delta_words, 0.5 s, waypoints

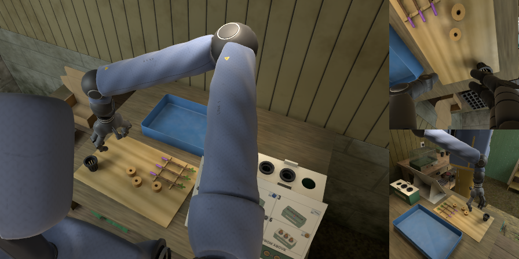R -339 898 777, -11 96 25, -81 6 -58, 70, tips 0 -47 176, 15 46 178, -15 45 178. Base. Camera 1068, -1 74 68, 100 1 0

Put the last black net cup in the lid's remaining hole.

R left 113 down 46 near 31 tipnear 6 ccw 1 open 1t500500500i500500500m500500500
